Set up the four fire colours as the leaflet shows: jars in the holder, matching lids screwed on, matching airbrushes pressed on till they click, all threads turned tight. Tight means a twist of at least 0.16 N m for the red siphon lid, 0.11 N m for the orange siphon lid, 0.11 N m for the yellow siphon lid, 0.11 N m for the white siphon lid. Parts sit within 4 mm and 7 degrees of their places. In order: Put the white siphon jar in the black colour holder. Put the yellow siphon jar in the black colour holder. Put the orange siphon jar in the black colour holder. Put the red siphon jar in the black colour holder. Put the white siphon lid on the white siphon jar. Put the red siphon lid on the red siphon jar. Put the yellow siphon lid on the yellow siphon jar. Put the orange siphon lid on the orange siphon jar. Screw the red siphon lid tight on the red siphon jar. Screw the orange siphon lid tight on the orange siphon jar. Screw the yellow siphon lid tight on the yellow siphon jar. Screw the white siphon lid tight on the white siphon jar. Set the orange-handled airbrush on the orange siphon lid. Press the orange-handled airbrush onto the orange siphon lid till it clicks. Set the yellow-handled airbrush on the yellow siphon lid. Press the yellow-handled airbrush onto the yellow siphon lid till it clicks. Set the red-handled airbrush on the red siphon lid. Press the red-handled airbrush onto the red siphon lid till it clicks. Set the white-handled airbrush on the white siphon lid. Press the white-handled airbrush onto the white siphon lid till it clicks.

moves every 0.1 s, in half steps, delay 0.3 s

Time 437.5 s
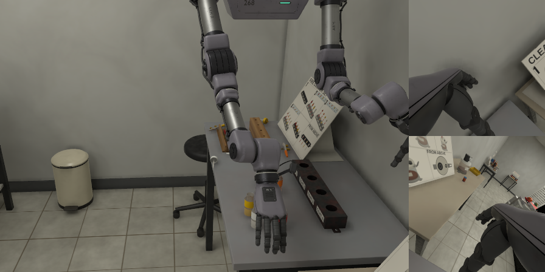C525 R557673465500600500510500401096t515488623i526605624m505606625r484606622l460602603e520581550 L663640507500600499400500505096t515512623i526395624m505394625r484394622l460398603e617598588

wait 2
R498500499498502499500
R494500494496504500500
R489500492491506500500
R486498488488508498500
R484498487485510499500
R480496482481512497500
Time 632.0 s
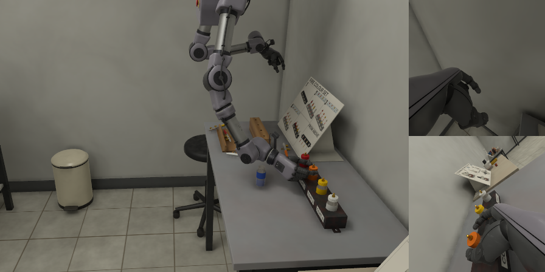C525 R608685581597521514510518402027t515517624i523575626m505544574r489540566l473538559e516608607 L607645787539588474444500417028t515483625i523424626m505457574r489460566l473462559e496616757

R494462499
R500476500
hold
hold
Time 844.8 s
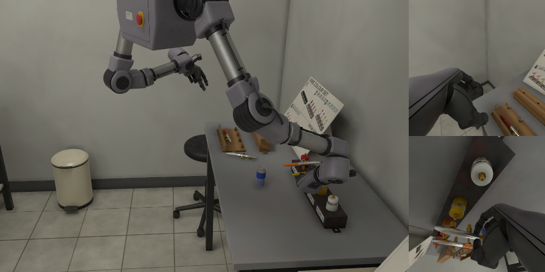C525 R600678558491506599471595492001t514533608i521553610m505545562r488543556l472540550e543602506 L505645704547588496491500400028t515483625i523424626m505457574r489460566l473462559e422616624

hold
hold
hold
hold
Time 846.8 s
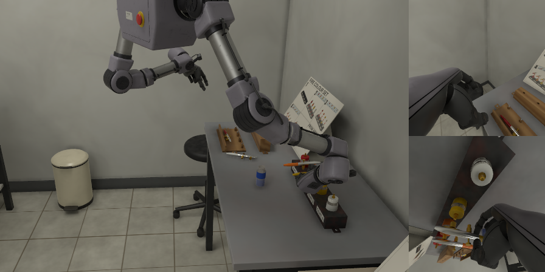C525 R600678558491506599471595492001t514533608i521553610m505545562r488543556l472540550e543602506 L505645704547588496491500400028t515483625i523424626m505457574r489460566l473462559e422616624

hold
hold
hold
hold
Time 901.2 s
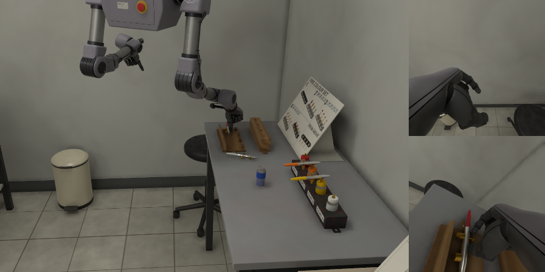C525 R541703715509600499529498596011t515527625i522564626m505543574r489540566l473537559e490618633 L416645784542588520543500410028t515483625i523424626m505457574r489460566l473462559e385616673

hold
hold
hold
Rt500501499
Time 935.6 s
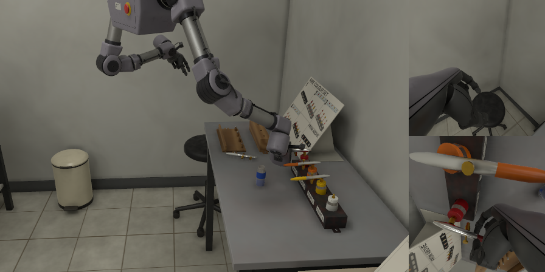C525 R595684616537503593494600499004t515531608i522556610m505545562r488543556l472540550e516602564 L480645765547588497494500400028t515483625i523424626m505457574r489460566l473462559e399616684

Rt501492500i501510499m500499506r500498506l501498505
Rt501495500m500500507r500497507l501498506
Rt500499500i500503500m500500506r500498506l500498505
Rt500502501m500500506r500499504l500499504
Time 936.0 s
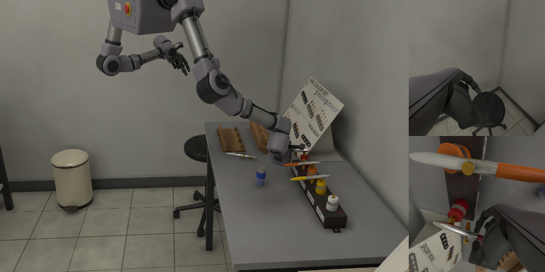C525 R595684616537503593494600499013t515525608i522563609m505544565r488542558l473539553e516602564 L480645765547588497494500400028t515483625i523424626m505457574r489460566l473462559e399616684

Rr500500503
Rt500502500
Rm500500501l500500501
hold
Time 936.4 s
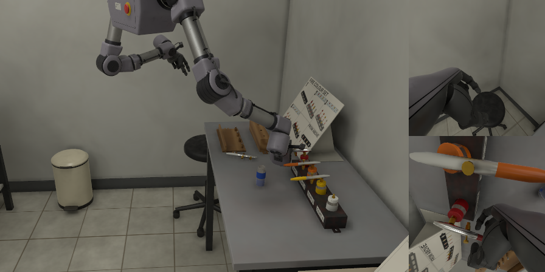C525 R595684616537503593494600499015t516525609i523566609m505544573r489540565l473537559e516602564 L480645765547588497494500400028t515483625i523424626m505457574r489460566l473462559e399616684

hold
hold
hold
hold
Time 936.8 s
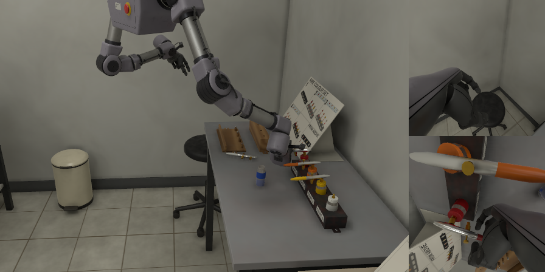C525 R595684616537503593494600499014t516526608i523566609m505544574r489540566l473537559e516602564 L480645765547588497494500400028t515483625i523424626m505457574r489460566l473462559e399616684

hold
hold
hold
hold
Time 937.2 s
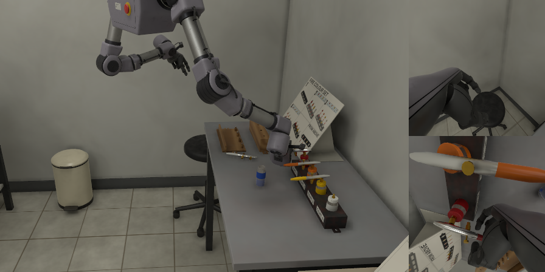C525 R595684616537503593494600499014t516526608i523566609m505544574r489540566l473537559e516602564 L480645765547588497494500400028t515483625i523424626m505457574r489460566l473462559e399616684

hold
hold
hold
hold
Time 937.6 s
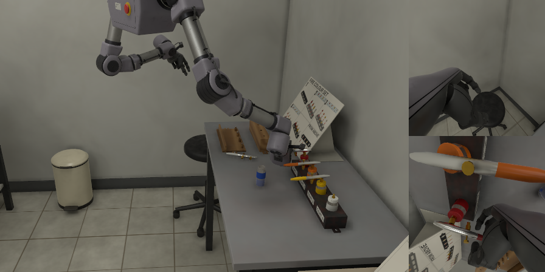C525 R595684616537503593494600499014t516526608i523566609m505544574r489540566l473537559e516602564 L480645765547588497494500400028t515483625i523424626m505457574r489460566l473462559e399616684

hold
hold
hold
hold
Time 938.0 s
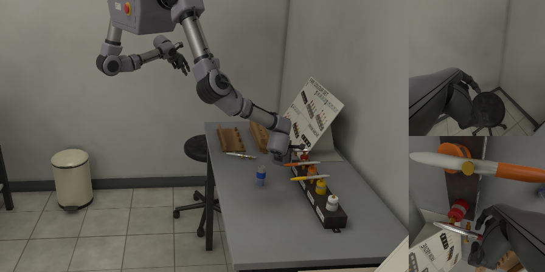C525 R595684616537503593494600499014t516526608i523566609m505544574r489540566l473537559e516602564 L480645765547588497494500400028t515483625i523424626m505457574r489460566l473462559e399616684

hold
hold
R500500500494502503500t500499500i500501500
R498500499485504508500
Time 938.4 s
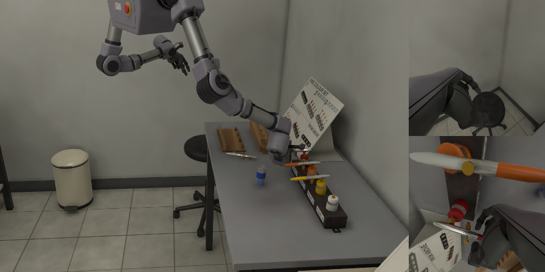C525 R595684616537503593494600499014t516526608i523566609m505544574r489540566l473537559e516602564 L480645765547588497494500400028t515483625i523424626m505457574r489460566l473462559e399616684

R496500498476506510500
R498498499471508512500
R500496500467508514500
R502496501467510514500
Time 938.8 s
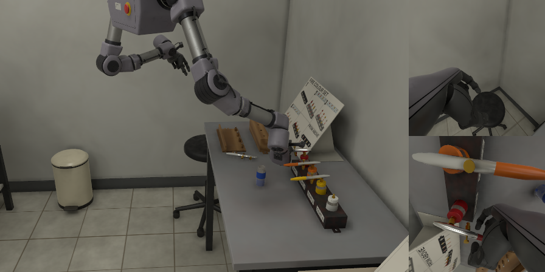C525 R594685615539514591489599490015t515525608i523567609m505544574r489540566l473537559e513602563 L480645765547588497494500400028t515483625i523424626m505457574r489460566l473462559e399616684

R500496500466512513500
R497496501465510515500
R496494500465510515500
R498492499466510513500
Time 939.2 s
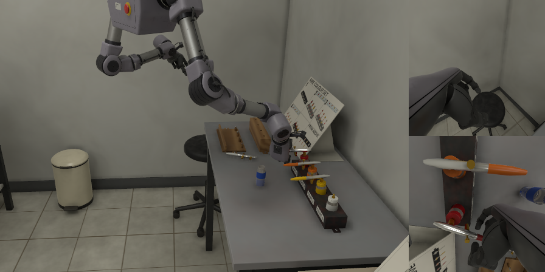C525 R595685615542539582478592468015t515525608i523567609m505544574r489540566l473537559e508605564 L480645765547588497494500400028t515483625i523424626m505457574r489460566l473462559e399616684

R498492499467510514500
R498492499466510516500t500498500i500502500
R497492501465510515500t500495500i501505500
R496492503465510515500t500492500i501509500
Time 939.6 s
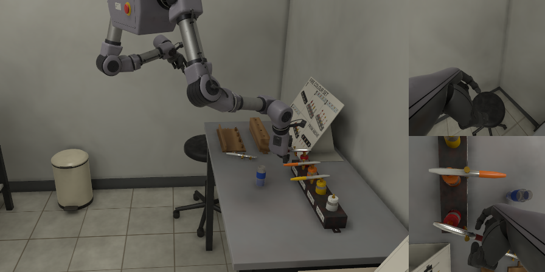C525 R594684614542562567467579448015t515525608i523567609m505544574r489540566l473537559e508608570 L480645765547588497494500400028t515483625i523424626m505457574r489460566l473462559e399616684

R498490504465510515500t500490503i501510503
R499490502465510515500t500489508i501509507
R504488502465506515500t500488512i501511512
R511486501465502515500t500490513i501511513
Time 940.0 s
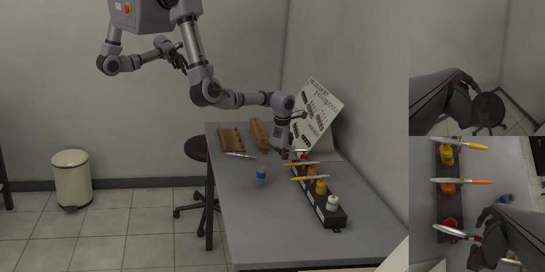C525 R593683613539580546455560434027t515518609i524576610m505544574r489540566l473537559e510613582 L480645765547588497494500400028t515483625i523424626m505457574r489460566l473462559e399616684

R523482499464496512500t500489508
R531480497465490511500t500491504i501510504
R537476495463486510500t500489501i501510501
R539474491464484508500t500491500i501509500
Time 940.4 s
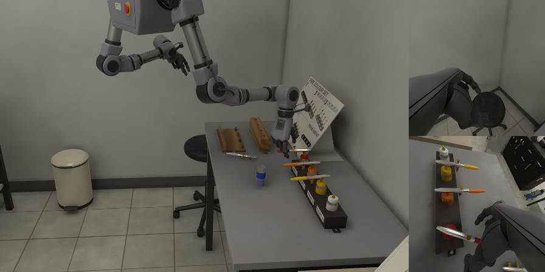C525 R596680612532592523450537422049t515503623i524590625m505544574r489540566l473537559e516614596 L480645765547588497494500400028t515483625i523424626m505457574r489460566l473462559e399616684

R538474493466484509500t500492499i501507499
R536474492468486508500t500495499
R530478496477488506500i500503499
R520486497482492504500t500498499
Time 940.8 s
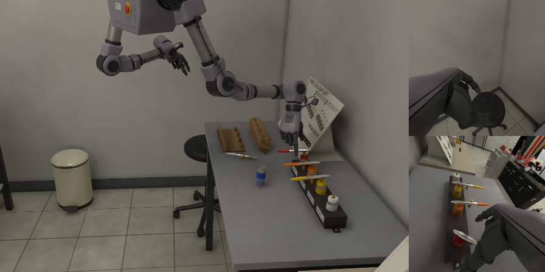C525 R603674609525597502457513411067t515491624i526602626m505544574r489540566l473537559e525612609 L480645765547588497494500400028t515483625i523424626m505457574r489460566l473462559e399616684

R508494498
Rt500499500
hold
R500500500
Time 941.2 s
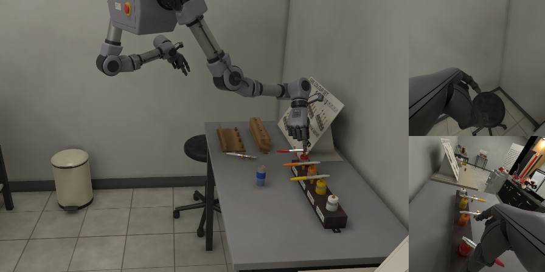C525 R608671608523597491462500407071t515488623i526605625m505544574r489540566l473537559e530609615 L480645765547588497494500400028t515483625i523424626m505457574r489460566l473462559e399616684

hold
hold
Rm500500506
Rm500504523
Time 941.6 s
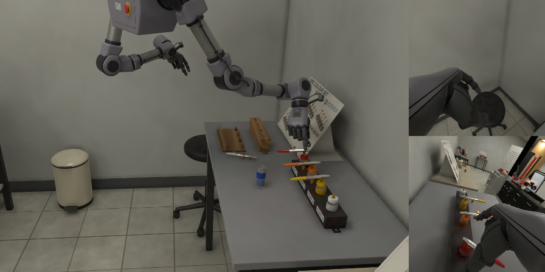C525 R608671608523597491462500407071t515488623i526605625m505544574r489540566l473537559e530609615 L480645765547588497494500400028t515483625i523424626m505457574r489460566l473462559e399616684

Ri500501500m500527544
Rm500551544
Rm500558526
Rm500533507
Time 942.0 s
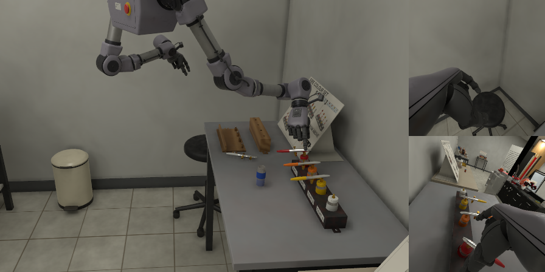C525 R608671608523597491462500407074t515488623i526605625m505548599r489540566l473537559e530609615 L480645765547588497494500400028t515483625i523424626m505457574r489460566l473462559e399616684

Rm500517499
hold
Rm500505500
Rt500502501i499495501m500495500
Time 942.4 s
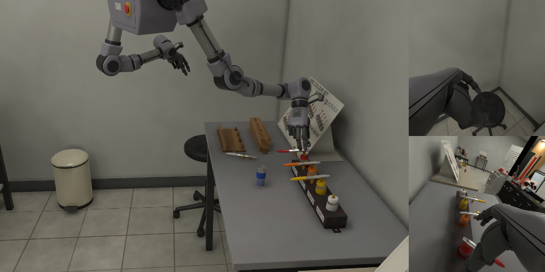C525 R608671608523597491462500407096t515488623i526605624m505601625r489540566l473537559e530609615 L480645765547588497494500400028t515483625i523424626m505457574r489460566l473462559e399616684

Rt500506501i499491501m500491500
Rt500509501i499489501m500488500
Rt500511501i499490500m500489500
Rt500511501i499490500m500489500
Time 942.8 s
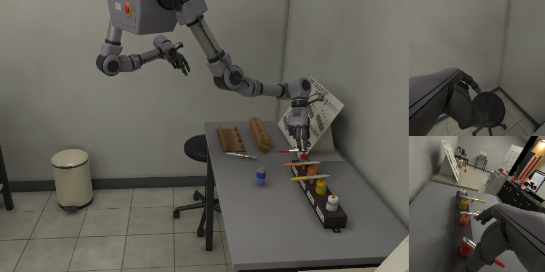C525 R608671608523597491462500407096t515489623i525600625m505600625r489540566l473537559e530609615 L480645765547588497494500400028t515483625i523424626m505457574r489460566l473462559e399616684

Ri499489500m500489500
Rt500504499i499489500m500489500
Rt500506499i499489500m500489500
Rt500509500i499489500m500489500
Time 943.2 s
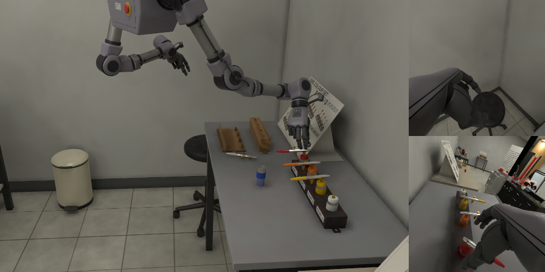C525 R608671608523597491462500407069t515503625i524587626m505587625r489540566l473537559e530609615 L480645765547588497494500400028t515483625i523424626m505457574r489460566l473462559e399616684

Rt500510500i499489500m500489500
Rt500510500i499494500m500495500
Rt500510500i500496500m500496500
Rt500510500m500498500
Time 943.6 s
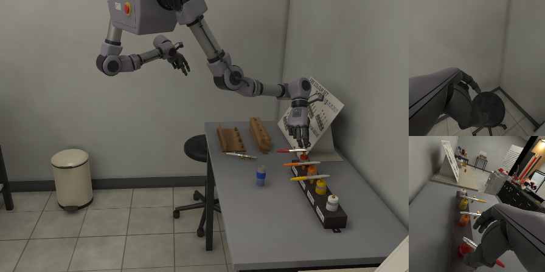C525 R608671608523597491462500407046t515511625i523573626m505573625r489540566l473537559e530609615 L480645765547588497494500400028t515483625i523424626m505457574r489460566l473462559e399616684

Rt500505499i500495499m500496499
Rt500501500i500499500m500499500
Rt500502500
R500502500t500507499i500498500m500498500
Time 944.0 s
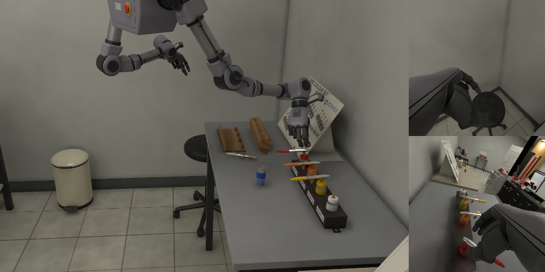C525 R608671608523597491462500407031t515523625i522568625m505568625r489540566l473537559e530609615 L480645765547588497494500400028t515483625i523424626m505457574r489460566l473462559e399616684

R500510500t500503500i500501500m500501500
R500516500m500501500
R500518500
R500518500
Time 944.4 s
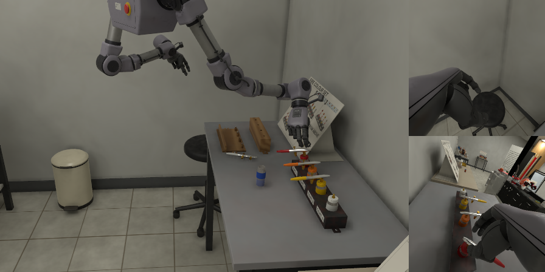C525 R608672608523597491462500407025t515527624i522566625m505567625r489540566l473537559e530609615 L480645765547588497494500400028t515483625i523424626m505457574r489460566l473462559e399616684

R500518500
R500516500
R500516500
R500514500
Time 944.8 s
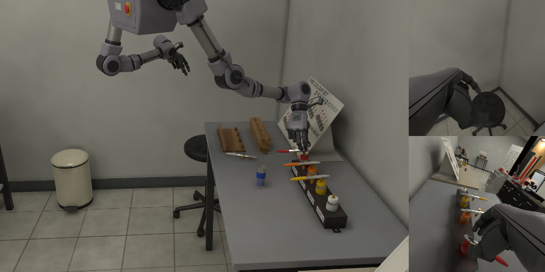C525 R608676608523597491462500408028t515525624i522568626m505568625r489540566l473537559e531608616 L480645765547588497494500400028t515483625i523424626m505457574r489460566l473462559e399616684

hold
hold
R500500500t500501500i500498500m500499500
Rt500505500i500495500m500496500
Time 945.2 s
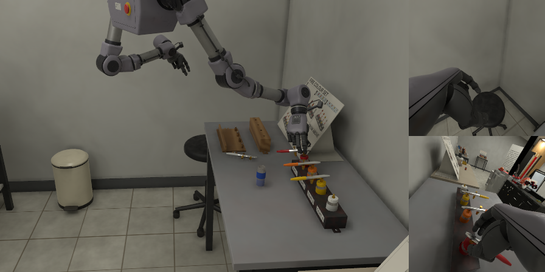C525 R608678608523597491462500407028t515525624i522568626m505568625r489540566l473537559e532608617 L480645765547588497494500400028t515483625i523424626m505457574r489460566l473462559e399616684

Ri499494500m500495500
Rt500505500i499494500m500495500
Rt500505500i499494500m500495500
Rt500505500i499494500m500495500
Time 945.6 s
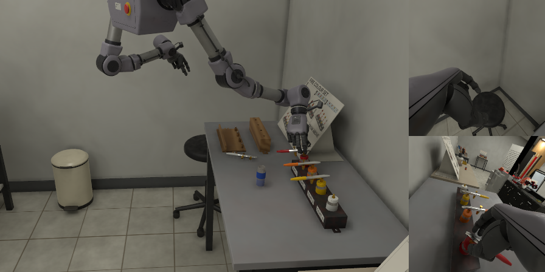C525 R608678608523597491462500407021t515529625i522564626m505565625r489540566l473537559e532608617 L480645765547588497494500400028t515483625i523424626m505457574r489460566l473462559e399616684

Rt500505500i499494500m500495500
Rt500505500i500498500m500495500
Rt500500499i500499499m500497500
Rt501511496i499492497m500496498r500500499l500500499
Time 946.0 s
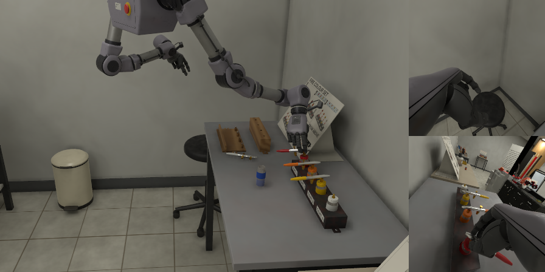C525 R608678608523597491462500407010t515534625i521559626m505560625r489540566l473537559e532608617 L480645765547588497494500400028t515483625i523424626m505457574r489460566l473462559e399616684

Rt502523491i499485495m500491495r500500497l500500498
Rt504534484i498480492m500486492l500500497
Rm500486492r500500497
Rm500485492r500500497l500500498
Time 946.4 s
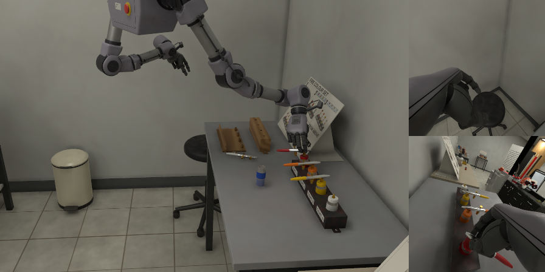C525 R608678608523597491462500407007t515535624i521557626m505558625r489540565l473537559e532608617 L480645765547588497494500400028t515483625i523424626m505457574r489460566l473462559e399616684

Rl500500498
Rr500500497l500500498
hold
Ri498480491r500501497l500501498
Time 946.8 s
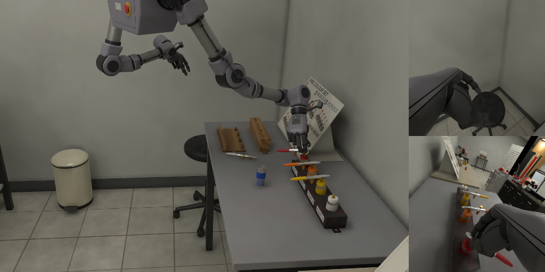C525 R608678608523597491462500407006t514536624i521557626m505557625r489540561l473537556e532608617 L480645765547588497494500400028t515483625i523424626m505457574r489460566l473462559e399616684

R499500502500498500500
R500500500500492504500
R503500499501486507500r500501498l500501498
R505500498501482510500
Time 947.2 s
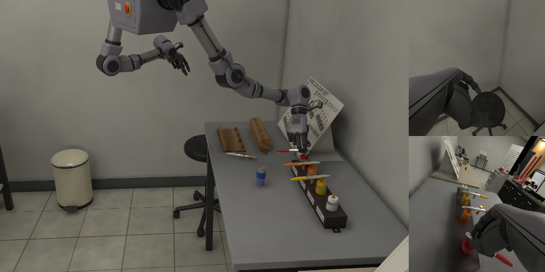C525 R608678608523597491463500407006t514536624i521557626m505557625r488541558l473538553e531608617 L480645765547588497494500400028t515483625i523424626m505457574r489460566l473462559e399616684

R504500497501480510500
R505500498501478510500
R505500498503476511500t506532485r500501500l500501499
R505500498502476513500
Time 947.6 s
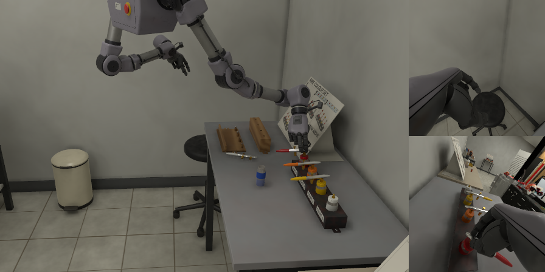C525 R608678607517598494474498403006t514536624i521557626m505557625r488542556l473539551e531608616 L480645765547588497494500400028t515483625i523424626m505457574r489460566l473462559e399616684

R505500496501476512500
R504500497501478510500
R504502497503478511500
R505500498502478513500
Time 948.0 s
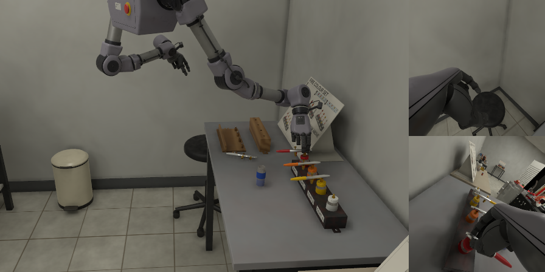C525 R609678607510599497491498400006t515536624i521557626m505557625r488543556l472540551e530609614 L480645765547588497494500400028t515483625i523424626m505457574r489460566l473462559e399616684

R505500498501478512500
R504504500501484507500
R503506499501490503500
R500508500501496503500
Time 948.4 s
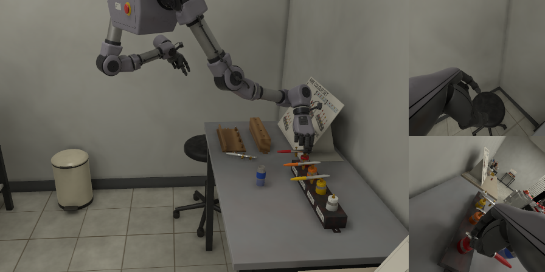C525 R610679607502600499508499400006t515536624i521557626m505557625r488543556l472540551e530609613 L480645765547588497494500400028t515483625i523424626m505457574r489460566l473462559e399616684

R497514501
R497516501
R495520502
hold
